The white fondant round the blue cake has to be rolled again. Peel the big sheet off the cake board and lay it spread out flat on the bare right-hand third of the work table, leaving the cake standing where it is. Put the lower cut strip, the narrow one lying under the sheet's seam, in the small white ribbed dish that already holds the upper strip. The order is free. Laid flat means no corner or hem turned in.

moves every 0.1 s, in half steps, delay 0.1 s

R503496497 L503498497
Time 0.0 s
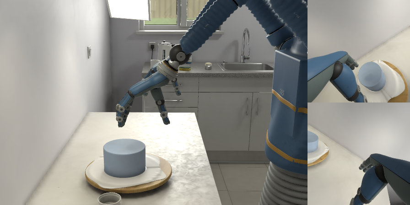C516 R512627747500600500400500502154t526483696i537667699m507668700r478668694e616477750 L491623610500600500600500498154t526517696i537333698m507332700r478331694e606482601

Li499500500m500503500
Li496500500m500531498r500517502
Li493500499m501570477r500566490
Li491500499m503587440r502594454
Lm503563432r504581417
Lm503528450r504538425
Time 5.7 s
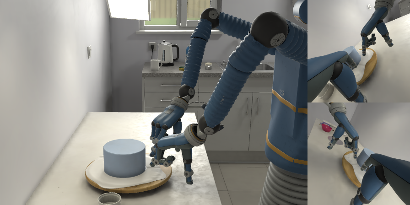C516 R515676655489599489432484429110t526482696i526667697m510570620r482564606e578524735 L519676599487599509582515445110t526518696i527333697m511430620r482435606e592524529

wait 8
R503504503 L502504506
R506518508 L503520510
R508528509 L505530512
R506530508 L505532509
R503520503 L504522505
R503512500 L503512500
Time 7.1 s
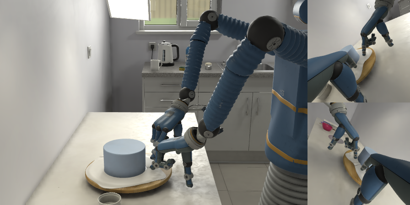C516 R516681656489599489432484429110t526482696i526667697m510570620r482564606e577528735 L519682601488599509582515445110t526518696i527333697m511430620r482435606e589528530

R503506500 L503506500
Ri501500500 L503504500500500500500
R503502503 L501500502
hold
R505502509i501500500 L505500496
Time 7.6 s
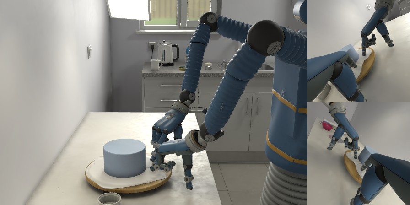C516 R516682656488599488432483429111t526482696i527667697m510570620r482564606e576529735 L519682601486599510582517445111t526518696i526332697m511430620r482435606e590530529

R510500518 L510500487
R513502528 L515500477
R517504533i500497501 L515498472i500503501
R517506536 L517500470i500504501
R517502536i499496501 L517500470i500505501
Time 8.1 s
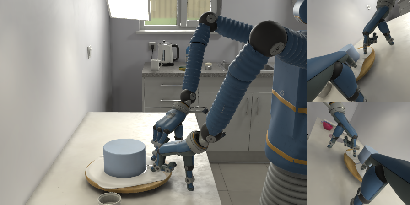C516 R518683660488599488432483429112t526482696i528669696m510570620r482564606e576529739 L521683597486599510582517445111t526518696i527331697m511430620r482435606e592530524

R517498536i499495501 L518504469i500504501
R517496533i499494501 L518506469
R517500533i500494502 L520506470i499505502
R516502531i500494502 L520504470
R515502534i500492503 L517500470i500508502
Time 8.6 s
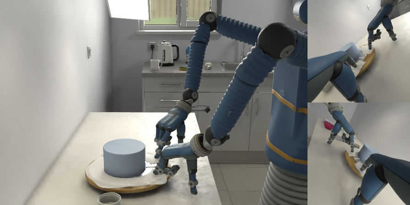C516 R521683667488599488432483429109t526482696i527664698m510570620r482564606e578528746 L524683590486599510582517445111t526518696i527333697m511430620r482435606e597531518

R517502536i500490503 L515498472i500507502
R516502531i501489503 L513498476
R513500518 L511498485i500506502
R509494508i501490502 L506490495i500508502
R505484503 L506482500i501508502
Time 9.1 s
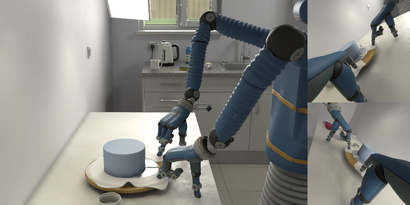C516 R523683672487598487432482429107t526482696i527659700m510570620r482564606e579528751 L526683585486599510582517445108t526518696i526337699m511430620r482435606e600532513

R504474505 L504472502
R501466502i500502500 L504466502i501502501
R501470502i499512498 L501468502i500492498
R503482500i499514497 L501480502i499490497
Ri500511497 Li499491497
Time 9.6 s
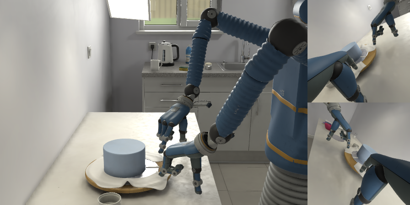C516 R524678673489599488432484429106t526482696i527659700m510570620r482564606e580523750 L527678585487599509582516445107t527518696i527340699m511430620r482435606e602527514

hold
Li500498500
hold
hold
hold
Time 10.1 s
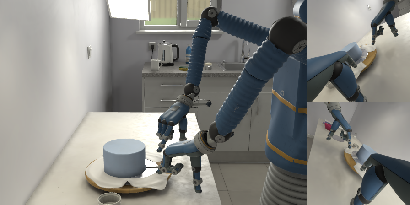C516 R523678672489599489432484429109t526482696i527665698m510570620r482564606e581522750 L527678585487599509582516445111t526518696i526333697m511430620r482435606e602526514

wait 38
R493496498489500509500t500502501i499497501 L497496503507500512500t500498501i500510503
R481496495480500520500t500510502i499489502 L491496502515500524500t500490502i500518503
R475498495471500527500t500512502i500488501 L489496499523500533500t500488502i500518502
R472498492468500530500t500513501i500490500 L486496499525500536500t500487501i500511500
R472502492468500530500 L486498499525500536500i500508499
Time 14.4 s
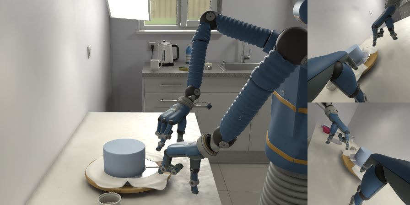C516 R519677671478595478434469431094t527491698i527651702m510570620r482564606e580534762 L524677586474595517579531447092t526509698i527352700m511430620r482435606e610541501

R474506493468500530500i500493499 L486504499525500536500i500510500
R478516492466500528500i500489500 L486514502525498536500i500511500
R482524491466500528500t500503498i500489500 L488524505525498536500t500497498i500512500
R485532489468500527500t500510500i500489500 L486530509527500535500t500491500i500511500
R486536486471500527500t500511500i500489500 L485534513524500532500t500489500i500511500
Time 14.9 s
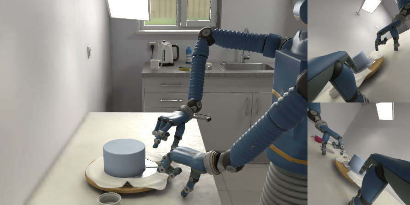C516 R513678667459581457445441442076t527503698i527638700m510570620r482564606e579557774 L519678587451581532567559454073t526497698i527367700m511430620r482435606e617564492

R479538478478500521500t500510500i500489500 L475536521519500526500t500490500i500512500
R474530472485500513500t500508500i500488500 L469530526511500517500t500492500i500512500
R473514468491502508500t499507500i500488500 L466514528t500493500i501513500
R477498472t499506500i500488500 L471500524t500493500i501513500
R487480482t499506501i500488500 L483480517t499493501i500507500
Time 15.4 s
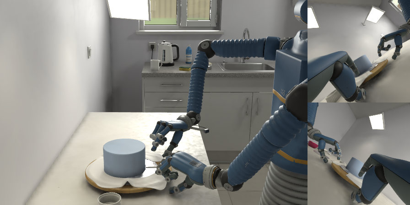C516 R507682662452571449451429449040t527530698i527621700m510570620r482564606e578570771 L513682591441571540559571460036t527470698i527385700m511430619r482435606e609573498

R496464493t500508500i501487500 L495464509t499491500i500506500e502496499
R503466500t500511500i500494500 L503464503t500488500i500504500
Rt500506500i501494500 Lt501494499i501509499m500500499r500500499
Rt500505500 Lt500498500i500502500m500500501r500501500
Rt500504500 L500498503t500496499i500505499m500500499r500500499
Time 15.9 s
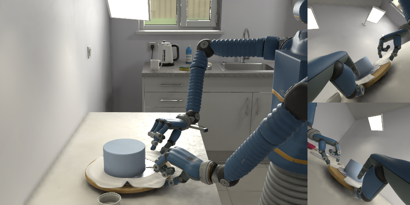C516 R506677660450570448452428450023t526540698i528608700m510570620r482564606e578568771 L511677592440570539558571461019t527458698i528396700m511430619r482435606e611571497

Rt500506499i500493499m500500499r500500499 Lt501487498i502512497m500500496r500500496
Rt500502500i499499500m501500500r500501500 Lt500499500i500502500m500499500r500500501
Rt500504499i500494499m500500499r500500499 Lt500501501i499495501m500500502r500500502
Rt500499500i500502500m500500501r500500501 Lr500500503
L503496500
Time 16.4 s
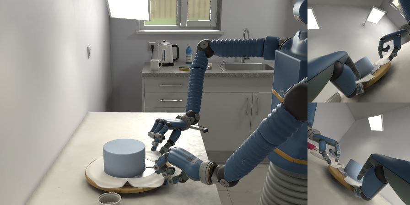C516 R506678660450569448452428450015t527545697i528603700m511570619r482565606e578568771 L511677592440570540558572461016t527455698i528398700m511430619r482436606e611571497

R501496502
hold
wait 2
Rt500503500i500497500 Lt500494500i501504500
Rt500504500i500496500 Li501505500
Ri500496500 Lt500494500i501505500
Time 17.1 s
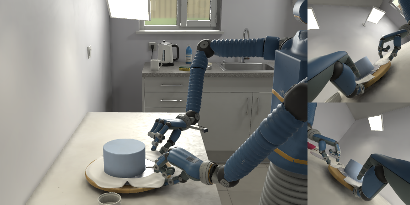C516 R506678660450569448452428450016t526545698i529604700m511570620r482564607e578568771 L511677592440570540558572461014t527454698i529397700m511430620r482435607e611571497

Rt500503500i500496500 Lt500495500i500505500
Rt500503500i500496500 Lt500496500i500505500
Rt500503500i500496500 Lt499495500i500505500
Rt500503500i501495500 Lt500495500i501505500
Rt500503500i501495500 Lt500495500i501505500
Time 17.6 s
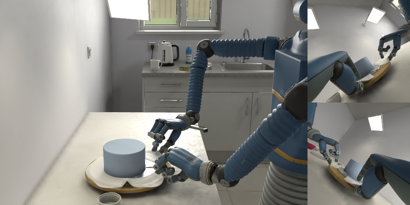C516 R506678660450569448452428450008t527550698i529598700m511570620r482564607e578568771 L511677592440570540558572461003t526446698i529405700m511430620r482435607e611571497

Rt500503500i501495500 Lt500495500i501505500
Rt499503500i500495500 Lt500500499i500505500
Rt499503500i500495500 Lt500500499i500505500
Rt499504500i500495500 Li500505500
Rt500504500i501495500 Li501506500
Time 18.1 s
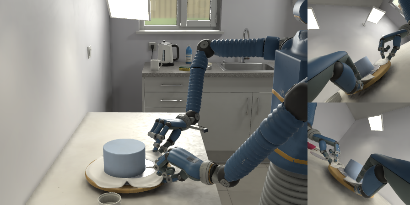C516 R506678660450569448452428450000t526554698i530590700m511570620r482564607e578568771 L511677592440570540558572461000t526444698i530412701m511430620r482435607e611571497

Rt500504500i500495500 Lt500500501i501506499
Rt500504500i500495500 Lt500499500i500502499
Rt500499500i501495499 Lt501495499i501504499m500500498r500500498
Rt500503499m500500499 Lt501493498i501505498m500500495r500500495
Rt501507498i501494498m500500496r500500497 Li501505499m500501495
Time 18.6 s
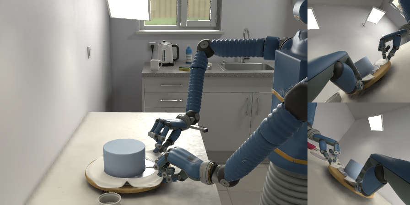C516 R506678660450569448452428450000t526557698i531584700m511570620r482564607e578568771 L511677592440570540558572461000t526444698i531417700m511430619r482435606e611571497

Rt501509498i501494498m500499495r500500495 Lm500501495r500500495
Rt501507499m500499495 Lm500500495r500499496
Rm500500495r500500495 Lt501493499i501505499
Ri501494498m500500496r500501496 Li501505498m500499497r500499498
Rm500501496 Lt501492498
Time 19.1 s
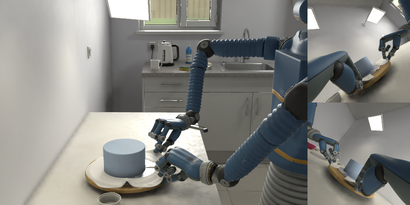C516 R506678660450569448452428450000t526558698i531584700m511570613r482565600e578568771 L511677592440570540558572461000t526444698i531418700m511430611r482434599e611571497

Rr500501498
R505486496 L504484505
R508468488 L506466508501500502500
R508440478 L506438510
R505414472e501450502 L502416512501500502500
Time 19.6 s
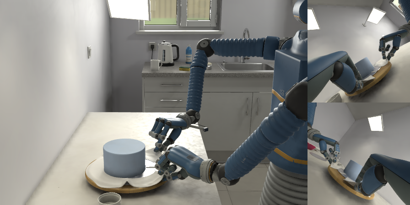C516 R506673658450569448452428450000t526558698i531584700m511570610r482566598e578565771 L511673593440569540557572461000t526443698i531417700m511430610r482434598e613569495

R494396474t501507498i501493498m500500499r500501499 L491398508501498502500t501492498i501508498m500500499r500499499
R479388481498502501500t501508498i501492498m500500498r500501498 L477390506t501491498m500500497r500499497e522456486
R464390488498502501500t501509497i501491497m500501496r500501497 L463388505501498502500i501509497m500499496
R454392492497504503500t501511497i502490497m500501496r500501497 L453392503503498503500t501489497i501509497m500499496r500499496
R444390492495504504500t501512497i502489497m500501496r500501497 L444390502504496505500t501488497i501510497m500499497
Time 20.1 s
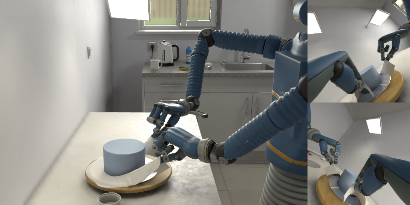C516 R501651654448569449451427452000t526558698i531583700m511571606r481567595e580549773 L505651594439569539558573463000t526443698i531418700m511429606r482433595e619559491

R440394493497506505500t501513496i502488496m500500497r500501497 L438394500504496505500t501487496i502511496m500499497r500499497
R435402494498506504500m500500497r500501497 L435398500504494505500m500500497r500499497
R432402494497508505500t501515496i502489496 L432400500502494506500t501485496i502511496m500500497e479466518
R431402493495508504500m500501498r500501498 L430402501502492506500m500500498e474468522
R431404493495510504500 L428404501502492506500e471468524
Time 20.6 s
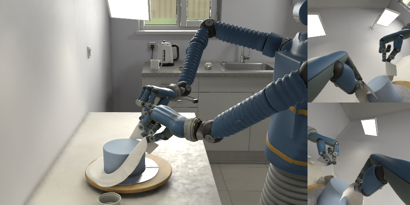C516 R486629652445567450451425455000t527556699i532580699m511572602r481569591e582537770 L490629593436566539557575467000t526445699i531421699m511428602r482432591e618549493

R430404491497510505500 L429406502502492506500e468472527
R430406491497510505500 L429404502501492507500e468470530
R433400491496510508500 L432400503501492507500e467464533
R438400492497510505500 L437396503501490507500e470462533
R446394495495510507500 L447394505502490506500
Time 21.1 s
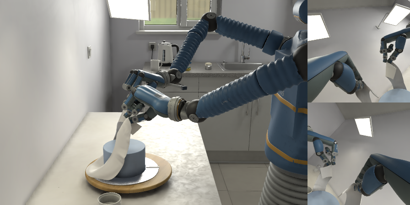C516 R469609649440564452450423460000t527556699i532580699m511572601r481569590e582528764 L473609593432564537557577471000t526445699i531421699m511428601r482431591e613541498

R456388498495512507500 L455388509502490509500
R467396520498512507500 L463396528502492509500
R476412552498512507500 L471412558501492507500
R480434588500510506500e520490543 L476434590501494504500
R483456611498508504500 L479454612
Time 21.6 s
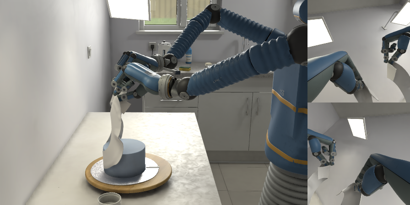C516 R461588656434561456450421466000t527556699i532580699m511572601r481569590e587518765 L464588601428560534555580475000t526445699i531421699m511428601r482431591e608529507

R487472618497506503500 L484472621498496504500
R488480617497506503500i501490497 L487482621
R493486616498506501500 L490488618
R493488616498506501500 L491490617e433492598
R494492617t501515496 L491494617
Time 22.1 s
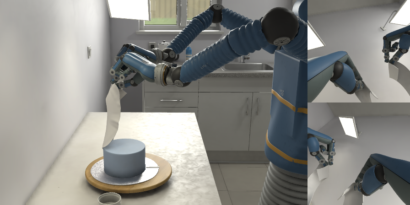C516 R457584682431559458449420469000t526557699i531582700m511572601r481569590e594519782 L460584627427560533555580476000t526445699i531421699m511428601r482431591e596519526

R495498619498504501500 L491496620501500502500
R494500620500504500500e527542566 L491500620
R494502620500506500500e526544562 L490502618
R492502619500506500500 L493506616500500503500
R494506614498506501500 L491508614
